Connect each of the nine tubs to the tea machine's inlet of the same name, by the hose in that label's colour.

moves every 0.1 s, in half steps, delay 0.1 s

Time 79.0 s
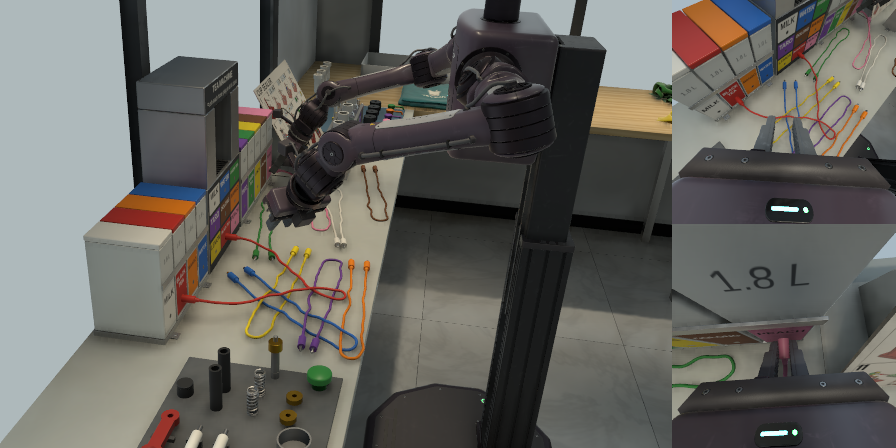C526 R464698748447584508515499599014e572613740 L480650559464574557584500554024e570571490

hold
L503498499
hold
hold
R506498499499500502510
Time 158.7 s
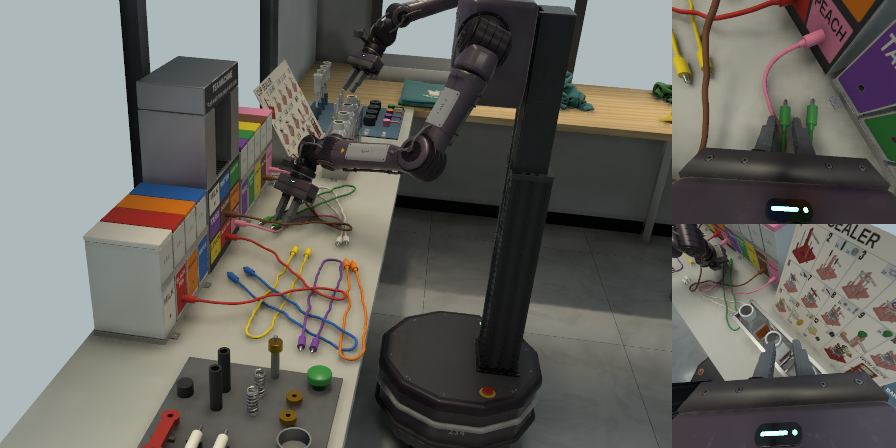C526 R518650808450574455433500575024e624573851 L474707676463582456423500564024e560642640

L502500497
hold
hold
hold
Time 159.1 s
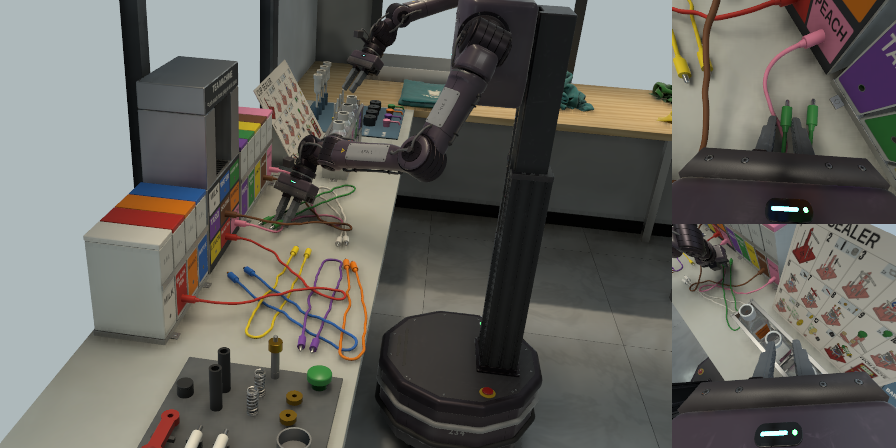C526 R518650808450574455433500575024e624573851 L474707676463582456423500564021e560642640

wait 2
L496498491
L492498486
L490500482
L491500485
L495500490
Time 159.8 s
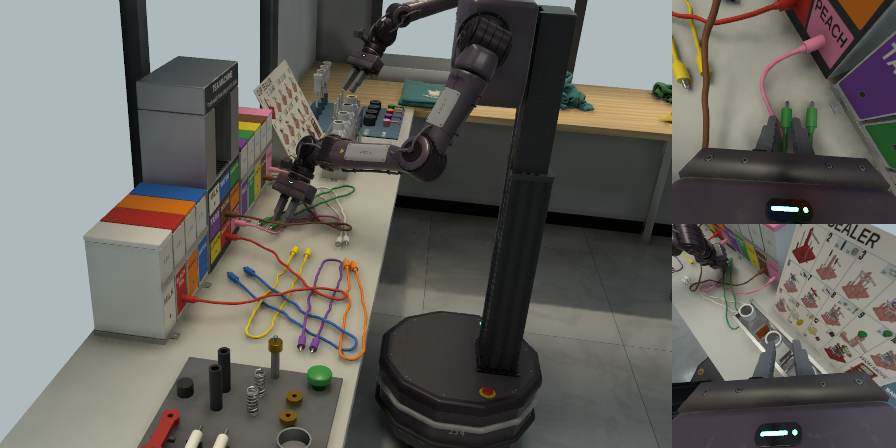C526 R518650808450574455433500575024e624573851 L473707674463582456423500564021e560642640

hold
hold
hold
L499500497502500501479
